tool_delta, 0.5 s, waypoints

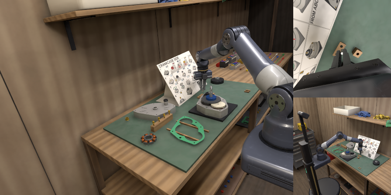R 322 511 1216, 0 100 0, 100 0 7, 9. Base. Camera 581, -5 40 92, 99 13 0

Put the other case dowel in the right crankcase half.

R413523447500500468498 B500500500
